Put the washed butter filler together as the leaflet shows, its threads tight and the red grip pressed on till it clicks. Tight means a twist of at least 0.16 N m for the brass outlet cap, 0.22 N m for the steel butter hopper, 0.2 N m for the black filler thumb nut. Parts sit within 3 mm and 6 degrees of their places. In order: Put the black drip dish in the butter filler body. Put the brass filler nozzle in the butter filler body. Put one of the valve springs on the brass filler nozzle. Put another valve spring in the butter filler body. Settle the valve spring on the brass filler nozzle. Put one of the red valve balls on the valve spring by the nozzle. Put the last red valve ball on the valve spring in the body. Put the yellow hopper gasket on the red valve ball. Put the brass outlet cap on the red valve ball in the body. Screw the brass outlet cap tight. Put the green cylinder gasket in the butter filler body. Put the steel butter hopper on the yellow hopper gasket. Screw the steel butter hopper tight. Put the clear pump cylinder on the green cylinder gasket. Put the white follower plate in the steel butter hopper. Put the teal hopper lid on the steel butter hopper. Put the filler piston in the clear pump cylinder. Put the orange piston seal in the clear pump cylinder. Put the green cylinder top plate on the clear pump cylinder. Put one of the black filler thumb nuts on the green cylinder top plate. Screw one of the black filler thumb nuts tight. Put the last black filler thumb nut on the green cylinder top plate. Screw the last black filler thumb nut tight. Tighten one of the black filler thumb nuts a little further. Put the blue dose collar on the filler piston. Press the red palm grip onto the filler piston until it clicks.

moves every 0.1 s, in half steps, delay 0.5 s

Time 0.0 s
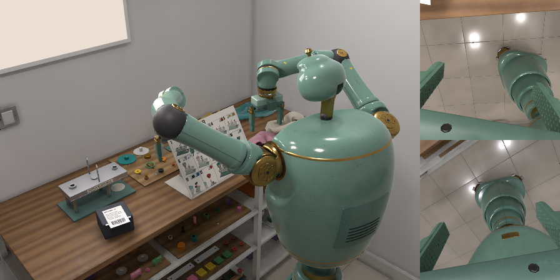C529 R546691607500600500589500545110e614636634 L464701572500600499590500544110e470630501

hold
R501496499 L501494499
R501486499e501484496 L501484499e510474501
R501472499e503468492 L501472499e516454504
R503458497e504456490 L501460499e516444504
R503450497e504452487 L503450497e516442501
R501448499e504450487 L501446499e514442500
R500454500e504454490 L500454500e510448501
R500458500e503458492 L500458500e507452501
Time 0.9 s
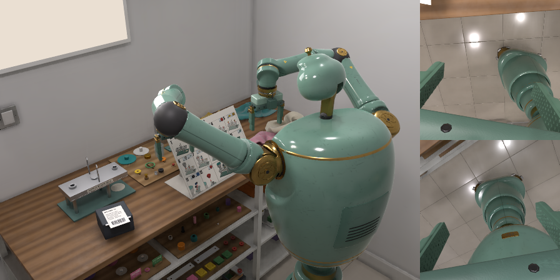C529 R546689607500600500589500545110e614635634 L464698572500600499590500544110e471628501

R500458500e501458493 L500458500e506454500
R500458500e501458493 L500458500e506454500
R500462500e503460494 L500460500e504456501
R501462499e503460494 L500460500e503458500
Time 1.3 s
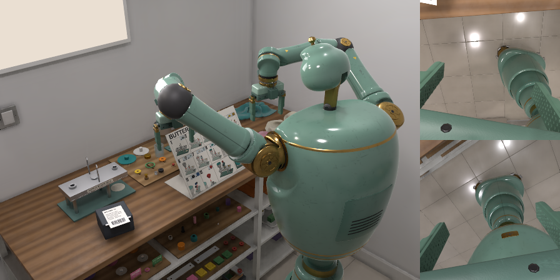C529 R547677607500600500589500545110e616622630 L464687571500600499590500544110e474613502

R500460500e503458494 L501460501e503456500
R500456500e503456494 L503458500e504454501
R500458500e501458496 L501458499e504454501
R501456499e501458496 L500456500e504454501
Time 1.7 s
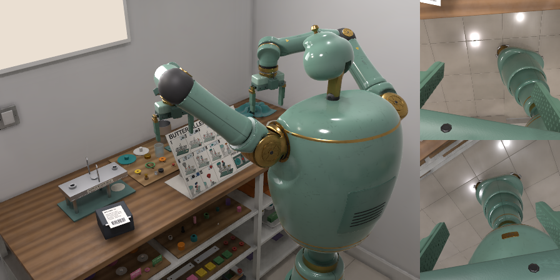C529 R547669607500600500589500545110e616616629 L464679571500600499590500544110e475605503

R500458500e501456496 L500458500e504456501
R500464500e501460496 L500464500e501458501
R501476501e500468500 L500476500e497464503
L500488500
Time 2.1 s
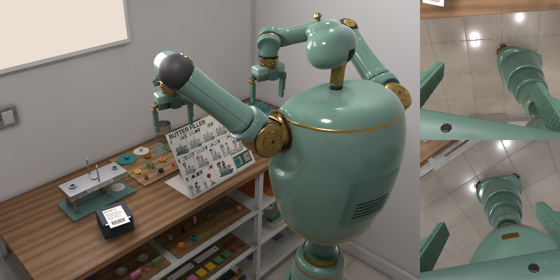C529 R547660607500600500589500545110e616605628 L464670571500600499590500544110e476594503

hold
hold
hold
hold
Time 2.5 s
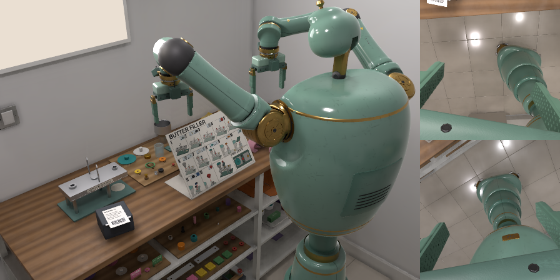C529 R546653607500600500589500545110e616598627 L464663571500600499590500544110e477587504

hold
L499500501500502500500
L494502506503510500500
L487508510506520500500
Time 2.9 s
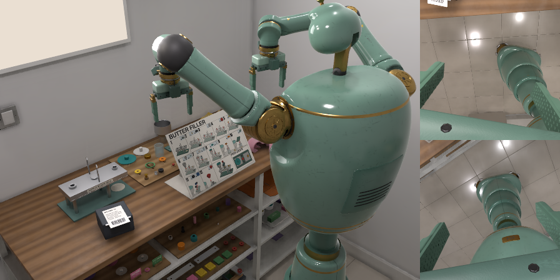C529 R546652607500600500589500545110e616596627 L464662572500600499590500544110e476584504

L477512514508530500500
L466518517513538501500
L456522518516546504500
L446530517518552507500e456574476
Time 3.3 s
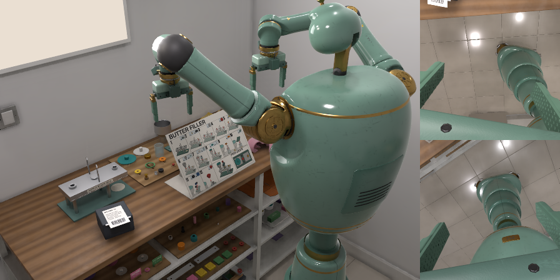C529 R547652607500600500589500545110e617596627 L463662572500600500591500541110e476585504

L435534514521556510500e455590472
L422542507520558514500e460598466
L411552493518556518500e467608462
L401562475517552523500e477618452
